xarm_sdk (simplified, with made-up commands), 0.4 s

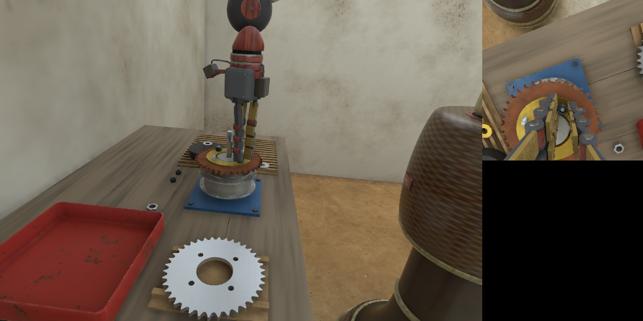R 610 199 130, -1 0 -100, 12 99 0, 13. Camera 465 744 356, 23 -89 -40, -96 -28 6
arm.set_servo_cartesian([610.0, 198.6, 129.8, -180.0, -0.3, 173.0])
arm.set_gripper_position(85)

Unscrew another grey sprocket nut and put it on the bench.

arm.set_servo_cartesian([611.3, 198.2, 129.9, -179.9, -0.4, 180.5])
arm.set_gripper_position(183)
